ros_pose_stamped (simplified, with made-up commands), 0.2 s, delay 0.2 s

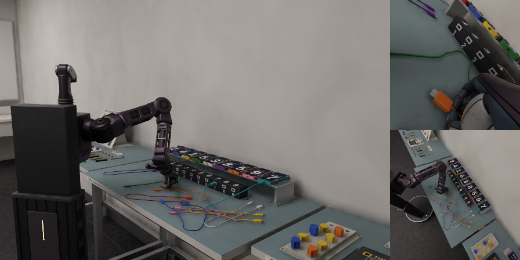R 260 -414 -1, 0 0 -100, 97 -23 0, 0, tips 14 30 91, 16 45 92, 5 36 62, -9 33 55, -18 33 50. Base. Camera -1273 -814 569, 97 17 -17, 17 -98 1
pose: {position: {x: 0.2601, y: -0.4139, z: -0.0012}, orientation: {x: 0.785, y: 0.620, z: -0.001, w: 0.000}}
gripper: {position: 0.0000}
thumb: {thumb_x: 0.0144, thumb_y: 0.0303, thumb_z: 0.0912}
index: {index_x: 0.0159, index_y: 0.0454, index_z: 0.0924}
middle: {middle_x: 0.0053, middle_y: 0.0363, middle_z: 0.0620}
ring: {ring_x: -0.0086, ring_y: 0.0334, ring_z: 0.0553}
little: {little_x: -0.0176, little_y: 0.0330, little_z: 0.0497}
base: {forward: 0.0000, left: 0.0000, turn_left: 0.000}

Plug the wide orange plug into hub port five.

pose: {position: {x: 0.2600, y: -0.4139, z: -0.0016}, orientation: {x: 0.785, y: 0.620, z: -0.001, w: 0.000}}
gripper: {position: 0.0005}
thumb: {thumb_x: 0.0167, thumb_y: 0.0468, thumb_z: 0.0812}
index: {index_x: 0.0191, index_y: 0.0301, index_z: 0.0813}
middle: {middle_x: 0.0054, middle_y: 0.0364, middle_z: 0.0574}
ring: {ring_x: -0.0086, ring_y: 0.0334, ring_z: 0.0523}
little: {little_x: -0.0169, little_y: 0.0330, little_z: 0.0468}
